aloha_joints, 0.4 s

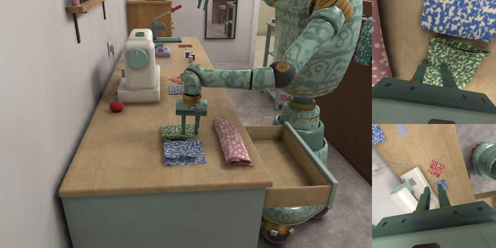R joints 117 65 -82 113 139 -125 17, 464 -320 512, 26 -2 -97, -94 24 -26, 20. L joints 54 31 -42 63 81 -104 -44, 578 326 145, 5 -1 -100, 100 -6 5, 36. Torso joints 305. Base. Camera 664 1324 686, -6 -89 -46, -100 7 0
[0.939, 0.545, -0.731, 1.103, 1.410, -1.823, -0.773, 0.32, 2.036, 1.128, -1.427, 1.977, 2.422, -2.182, 0.295, 0.18, 0.305, 0.000, 0.000, 0.000]

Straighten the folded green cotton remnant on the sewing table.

[0.956, 0.528, -0.734, 1.063, 1.408, -1.823, -0.788, 0.25, 2.036, 1.126, -1.427, 1.975, 2.422, -2.183, 0.296, 0.18, 0.305, 0.000, 0.000, 0.000]
